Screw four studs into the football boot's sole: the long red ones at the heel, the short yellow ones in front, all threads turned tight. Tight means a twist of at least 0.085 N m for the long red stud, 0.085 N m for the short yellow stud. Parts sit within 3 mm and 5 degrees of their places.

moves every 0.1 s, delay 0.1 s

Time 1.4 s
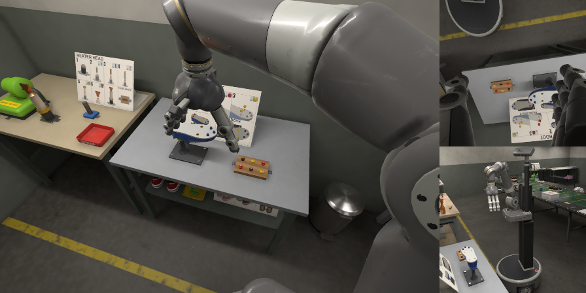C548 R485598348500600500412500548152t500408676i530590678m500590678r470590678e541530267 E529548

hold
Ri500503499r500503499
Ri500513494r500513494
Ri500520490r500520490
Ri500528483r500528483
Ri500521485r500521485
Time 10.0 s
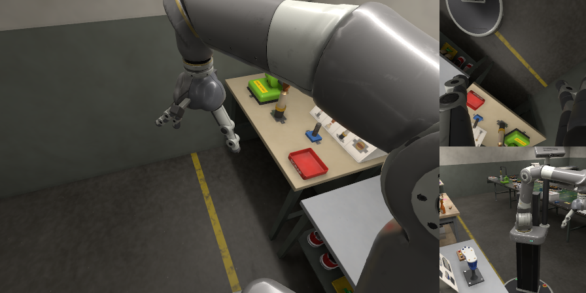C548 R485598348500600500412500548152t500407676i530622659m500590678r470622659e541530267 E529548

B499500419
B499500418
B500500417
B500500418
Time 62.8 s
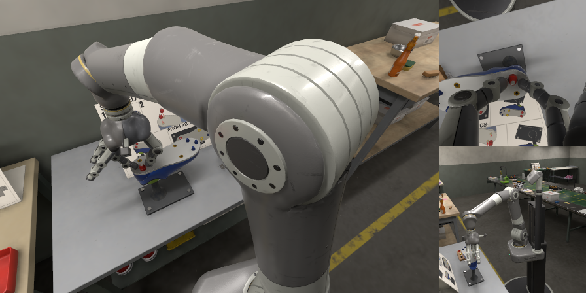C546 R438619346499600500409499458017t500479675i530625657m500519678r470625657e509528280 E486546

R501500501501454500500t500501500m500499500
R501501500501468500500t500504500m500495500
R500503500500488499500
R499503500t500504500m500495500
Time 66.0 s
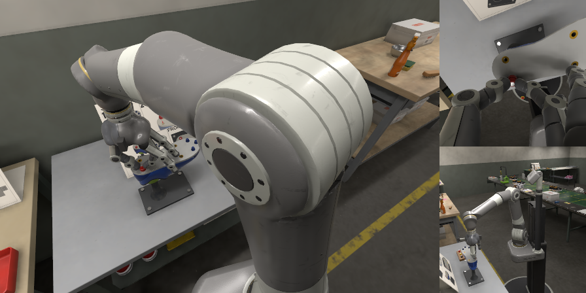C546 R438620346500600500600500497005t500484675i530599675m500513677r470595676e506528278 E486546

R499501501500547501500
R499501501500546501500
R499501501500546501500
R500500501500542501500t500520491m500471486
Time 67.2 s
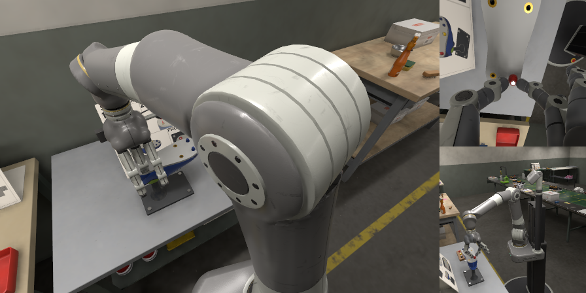C546 R438619346500600500558500419012t500481675i530600675m500516677r470596675e506528277 E486546

R500500500500460500500t500499500i500511493m500502501r500512494
R500500500500454500500i500513492r500516492
R500500500500454501500t500499500i500513491r500517490
R500500500500453501500t500499500i500512491m500502500r500514491
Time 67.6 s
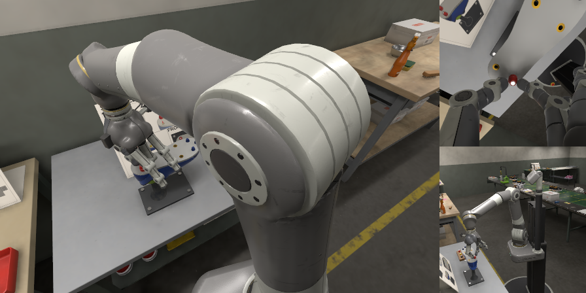C546 R438619346500600500596500472015t500480675i530612667m500518678r470611667e507528278 E486546

R501500500500453500500t500499500i500510492m500501500r500511492
R500500500500454500500i500508493r500508494
R500500500500454500500i500505496r500504496
R500500500500453500500i500503497r500503497
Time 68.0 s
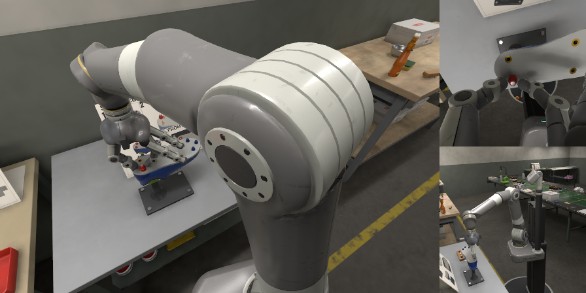C546 R438619346500600500590500543016t500479675i530623659m500519677r470622660e507528279 E486546

R500500500500454500500r500504496
R500500500500454500500m500501501r500503497
R501500500500454500500i500504496r500503497
R500500500500454500500i500505496
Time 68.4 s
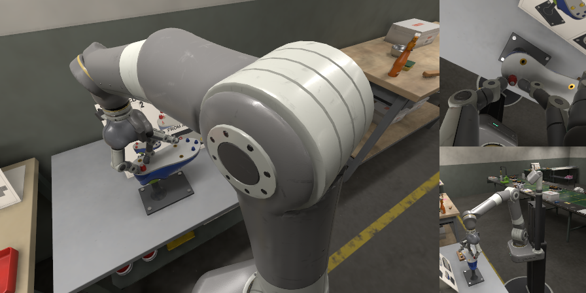C546 R438619346500600500539500592017t500479675i530620661m500520678r470620661e508528279 E486546

R500500500500453500500r500503497
R500499500500453500500
R501499500500454500500i500501499r500503497
R500500500500454500500r500503497
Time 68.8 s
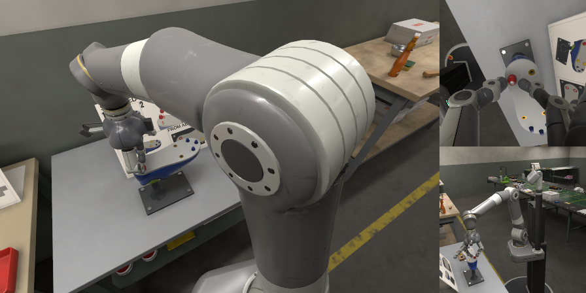C546 R438619346500600500467500595018t500479675i530625657m500520678r470619662e508528280 E486546

R500500500500454500500r500503497e499500498
R500500500500454500500r500503497
R500500499500453500500
R501500501500454500500
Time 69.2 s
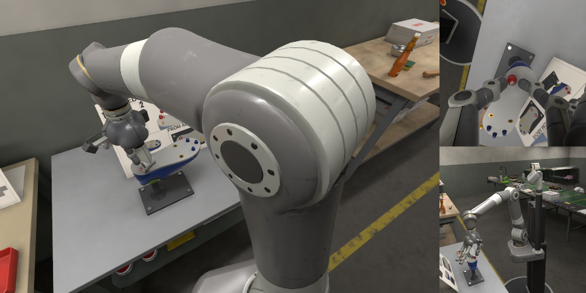C546 R438619346500600500413500549018t500479675i530625657m500520678r470616664e508528280 E486546

R500500500500454500500
R500500500500454500500
R500500500500453500500
R501500500500453500500
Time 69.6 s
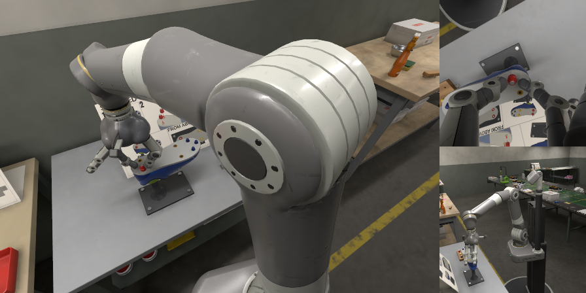C546 R438619346500600500402500479018t500479675i530625657m500520678r470616665e509528280 E486546

R500500500500454500500r500506495
R500500500501454500500
R500501500501464500500t500504501m500494500r500509492
R500503500500484500500
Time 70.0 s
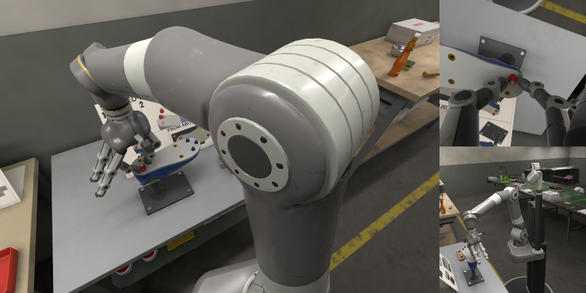C546 R438619346500600500436500423016t500479676i530625657m500519679r470619662e509528280 E486546

R500504500t500504500m500494499
Rt500506500m500499500
Rt500506498i500499501m500491497r500504497
Rt500516493i500496504m500474488r500500499
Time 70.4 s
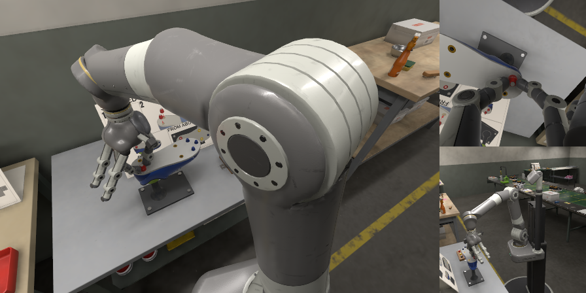C546 R438620346499600500438500421009t500483676i530625657m500516679r470621660e509528281 E486546

Rt500526486i500493506m500460476r500496503
R500501500500511500500t500528484i500491507m500457472r500492506
R500501500500530500500t500528484i500491507m500457473r500492506
R500501500500543500500t500528485i500494504r500492506
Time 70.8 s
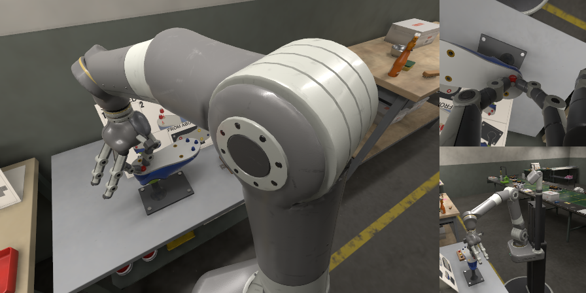C546 R438620346499600500423500436005t500485675i530612668m500513677r470615665e509528281 E486546

R500501500500547500500i500497502m500458474r500492505
R500501500500547500500r500492505
R500501500500547500500i500502499r500492505
R500501500500547500500r500492505
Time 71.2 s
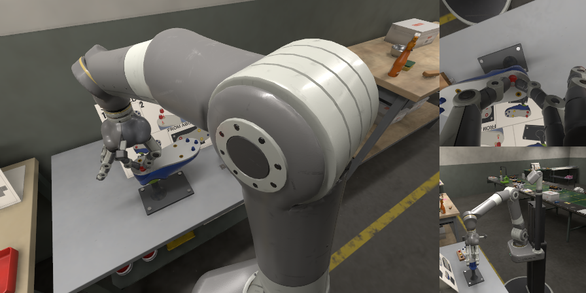C546 R438620346499600500400499503005t500485675i530606672m500513677r470606671e509528280 E486546

R500500500499548500500r500492505
R500500500499548500500
R499501500500547499500
R499501500500546499500e495501497
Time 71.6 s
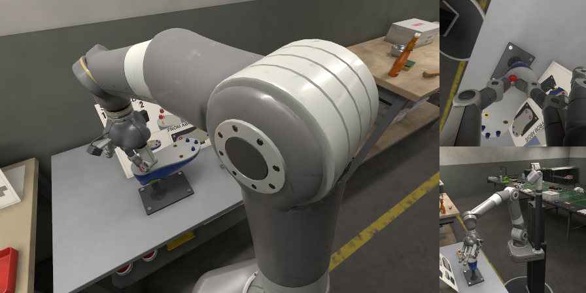C546 R438620346500600500428500570005t500485675i530608670m500513677r470598675e508528280 E486546

R499500500500546500500
R499500500500546500500
R499501501499547500500
R499500501499547500500
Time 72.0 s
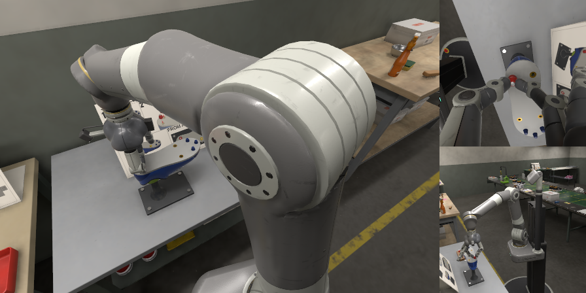C546 R438620346500600500493500600005t500484675i530608670m500513677r470598676e507528279 E486546

R499500501500546500500
R499501501500546500500
R499500501500547501500
R499500501500547501500
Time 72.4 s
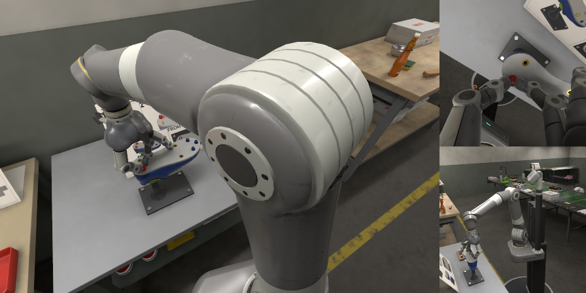C546 R438620346500600500561500579005t500485675i530608670m500513677r470598676e507528279 E486546

R499500501500546500500
R499500501499546500500
R499500501500547501500
R500500501500547501500
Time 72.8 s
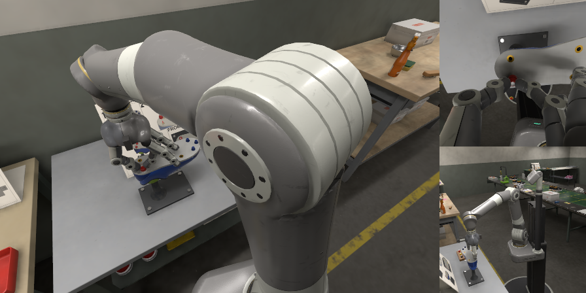C546 R438620346500600500598500518005t500485675i530608670m500513677r470598676e507528278 E486546

R500500501500547501500
R500500501500546500500
R500500501500546500500
R500500501500547501500
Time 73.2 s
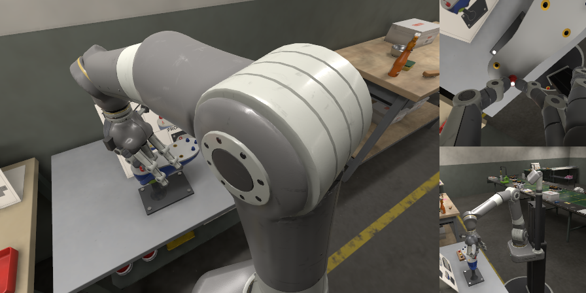C546 R438620346500600500586500449005t500485675i530608670m500513677r470598676e506528278 E486546

R500500501500545501500t500523488m500465481e497500497
R500498501500528500500t500509496m500486494
R500496501500510500500t500499500m500501500
Rt500498500m500502500
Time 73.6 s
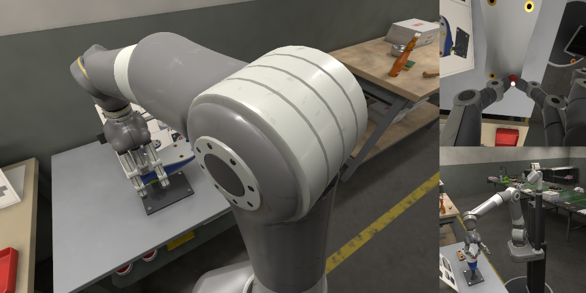C546 R438620346500600500555500417008t500484675i530608670m500515678r470598676e506528277 E486546

Rt500497500m500502499
R500499500t500496500m500502499
hold
R500500500500497500500i500503498r500505497
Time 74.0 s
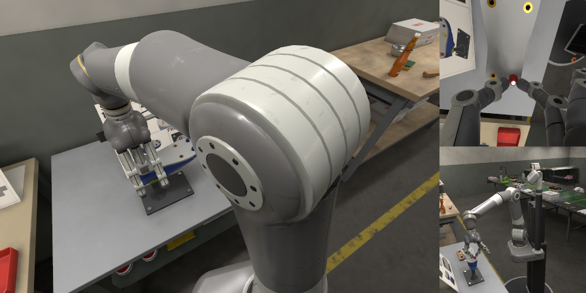C546 R438619346500600500555500417013t500481676i530608670m500517677r470598676e506528277 E486546

R500500500500481500500t500498500i500508494m500501501r500515491
R500500500500462500500m500501501r500516490
R500500500500453500500m500501501r500515490
R501500500501452500500i500505496m500501500r500513490
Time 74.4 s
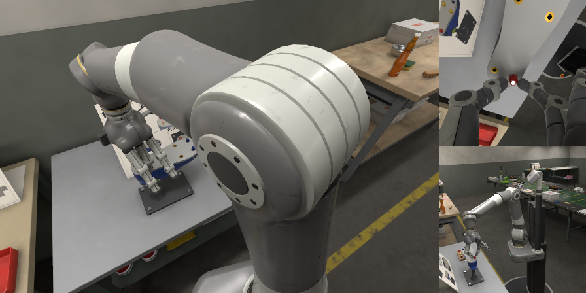C546 R438619346500600500588500453017t500479676i530613667m500519678r470614666e506528278 E486546

R500500500500452500500i500512490r500510492
R500500500500452500500r500507494
R500500500500452500500
R501499499500452500500
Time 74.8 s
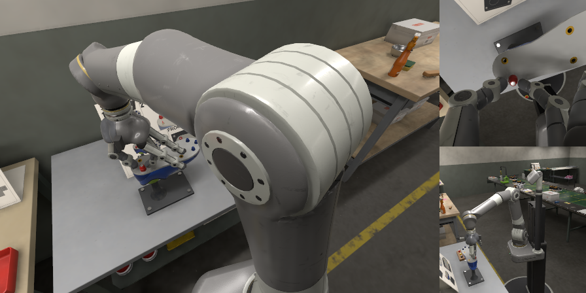C546 R438619346500600500597500526017t500479676i530622660m500519678r470624658e507528278 E486546

R500500500500452500500i500504497
R500501500500452500500
R500500500500451500500
R501499500500452500500i500501499
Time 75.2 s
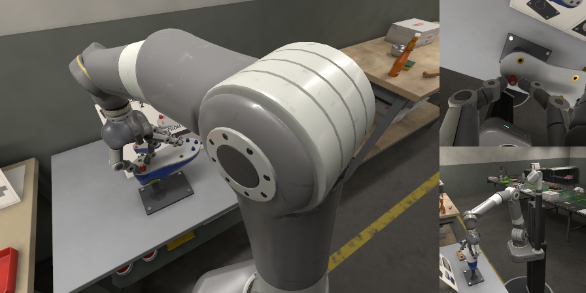C546 R438619346500600500552500585017t500479676i530625657m500519678r470625657e508528279 E486546

R500500500500452500500
R500500500500452500500
R500500500500452500500
R501500500500452500500
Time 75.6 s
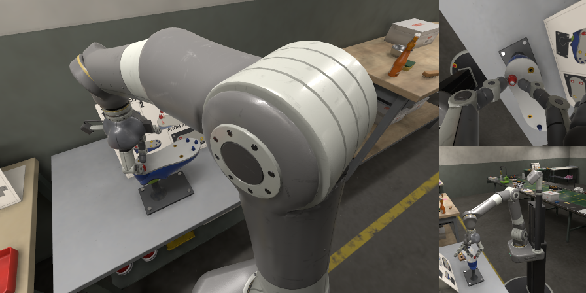C546 R438619346500600500480500598017t500479676i530625657m500519678r470625657e508528279 E486546

R501500500500452500500
R500499500500452500500
R500499500500452500500
R500500500500452500500
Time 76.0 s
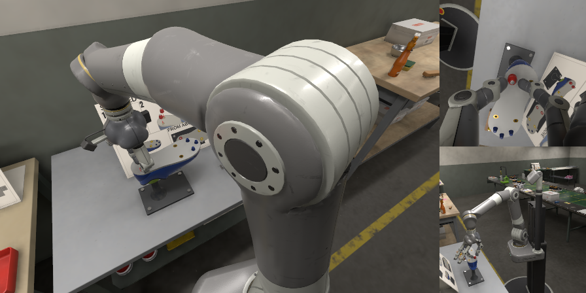C546 R438619346499600500418500557017t500479676i530625657m500519678r470625657e509528280 E486546

R500500500500452500500
R500500500500452500500
R500500500501454500500t500502500m500498500
R500502500501469500500t500504500m500495500
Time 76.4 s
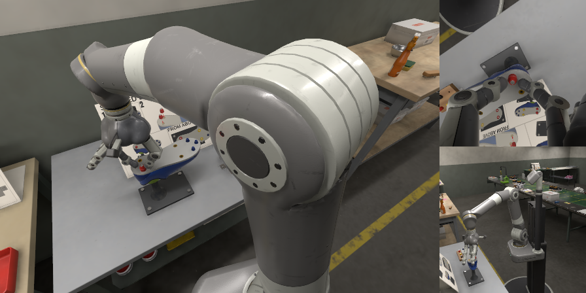C546 R438619346499600500401499487017t500479676i530625657m500519678r470625657e509528280 E486546

R501504500500489500500t500504500e496501498
R500504500t500504500m500495500e496501498
R499501500500500500500t500504500m500501500
Rt500503499i500499501m500495498
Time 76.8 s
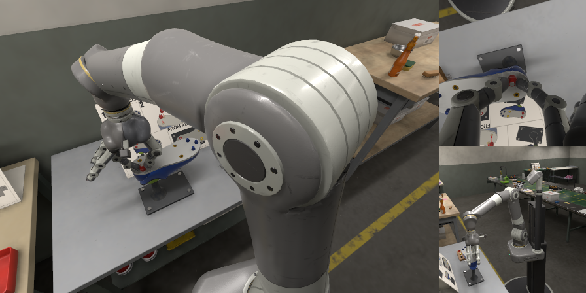C546 R438620346499600500403499477010t500482676i530625657m500516678r470625657e508528280 E486546

Rt500514494i500494505m500478490r500496503
R500501500500502500500t500523488i500493506m500463479r500493506
R500500500500516500500t500528485i500492506m500459474r500493506
R500500500500535500500i500492506m500460475r500492506
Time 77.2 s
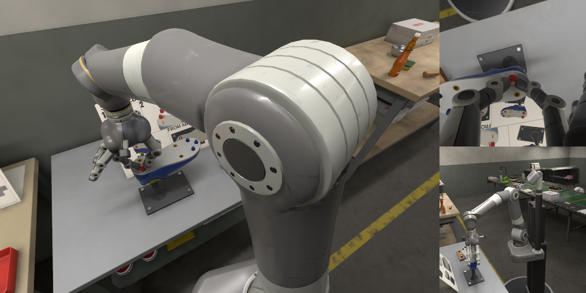C546 R438620346499600500401499487005t500484675i530618662m500513677r470619662e508528280 E486546

R500500500500545500500i500492506r500492506
R500500500500546500500i500492505m500460476r500492506
R500500500500546500500i500492505r500492505
R500500500499546500500i500492505r500492505
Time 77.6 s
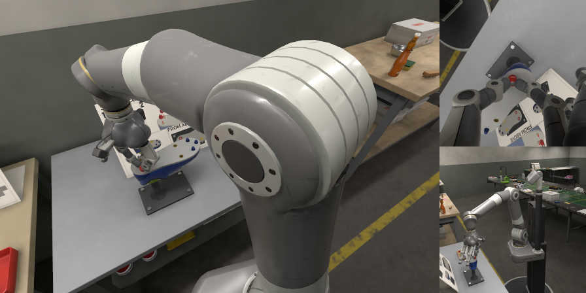C546 R438620346500600500416499555005t500484675i530608669m500513677r470609669e508528279 E486546

R500500500499546500500i500492505r500493504
R500500500500547500500i500492505r500493504
R500500500500547500500i500492504r500494503
R499500500500546500500
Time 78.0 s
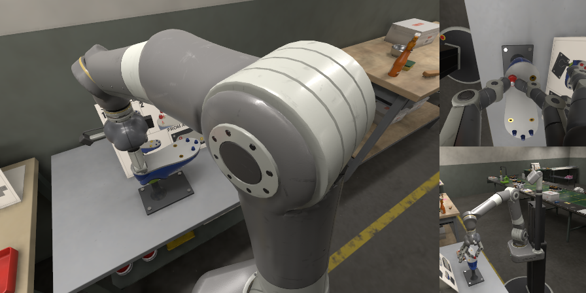C546 R438620346500600500474500597005t500484675i530599675m500513677r470601674e508528279 E486546

R499500500500546500500r500496502
R499500500500546500500i500498501r500496501
R499500500500546500500
R499500500500548501500
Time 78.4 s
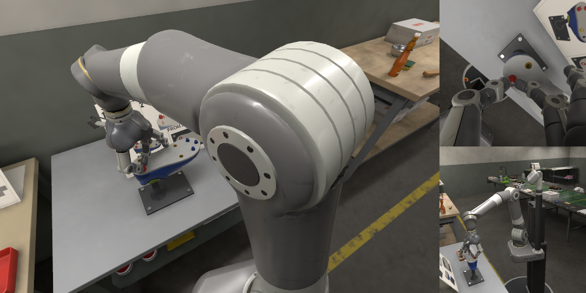C546 R438620346500600500544500590005t500484675i530595676m500513677r470595676e507528279 E486546

R499501501500549501500
R499501501499548500500
R499500501499548500500
R499501501500549500500
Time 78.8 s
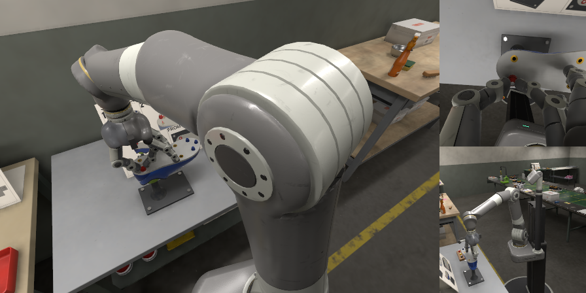C546 R438620346500600500594500535005t500484675i530595676m500513677r470595676e507528279 E486546

R499501501500549500500
R499501501500548500500e496500496
R500501501500547500500
R500501501500542500500
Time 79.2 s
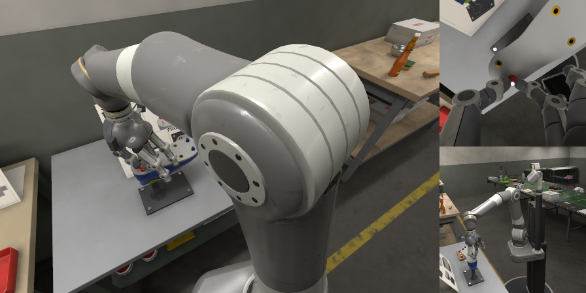C546 R438620346500600500592500461005t500484675i530595676m500513677r470595676e506528278 E486546

R500501501500537500500
R500500501501536500500
R500500501500531500500
R500501501500517501500
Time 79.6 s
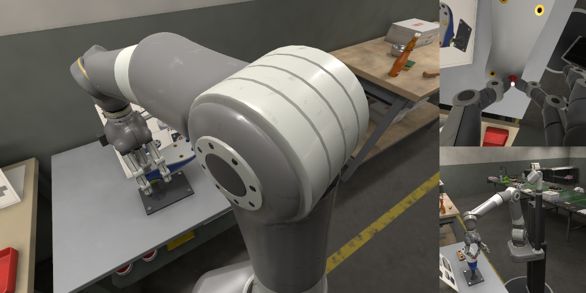C546 R438620346500600500559500419005t500485675i530595676m500513677r470595676e505528277 E486546

hold
R500501501500501500500
hold
hold
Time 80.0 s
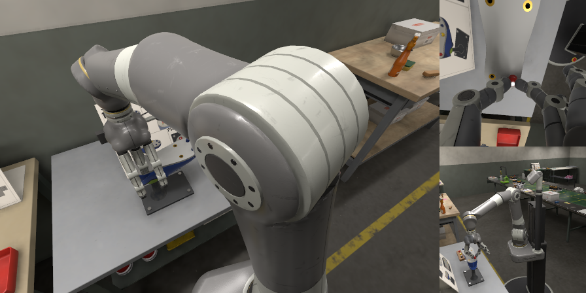C546 R438620346500600500555500416005t500485675i530595676m500513677r470595676e505528277 E486546

R500499501t500518491m500472486
R500496501t500504499m500493498
R500492501t500499500m500501500
R500488500t500497500m500502499
R500485500t500495500m500503499
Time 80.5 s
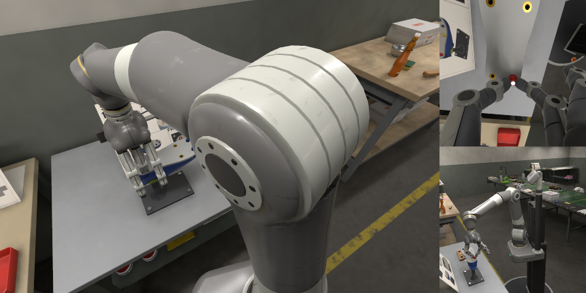C546 R438618346500600500555500416005t500485675i530595676m500514677r470595676e506528277 E486546

R501484501500499500500i500511494m500505501r500511495
R505486503500494500500t500492501i500517491m500508501r500516491
R509490506500489500500t500493501i500520488m500507501r500520488
R515493511500485500500i500516489r500518488
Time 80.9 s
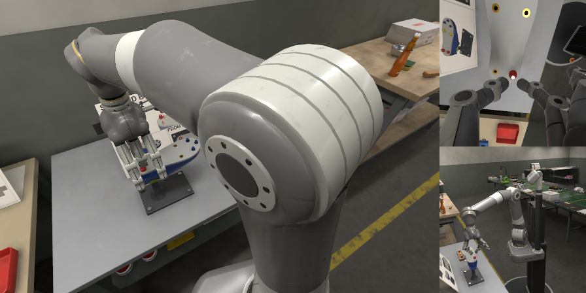C546 R440612347500600500560500420018t500478675i530608670m500520678r470607670e508528277 E486546

R521495515500483500500i500512491r500513490
R529496521500482500500i500509493m500501500r500507494
R536497526500481500500t500499500r500502498
R542498530500481500500i500502498r500503497
